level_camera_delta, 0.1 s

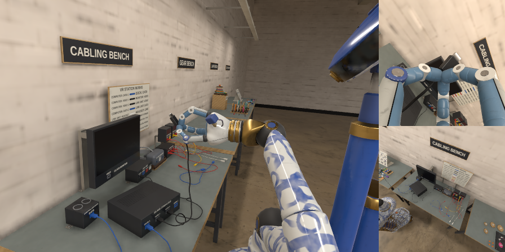R -23 163 645, -95 4 31, 25 -50 83, 0, tips 0 -8 133, 5 4 131, -7 7 134. Base. Camera 702, 1 24 97, 100 -6 0

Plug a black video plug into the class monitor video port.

R500500501500500500525t500523478i476485472m527482465 B514545500
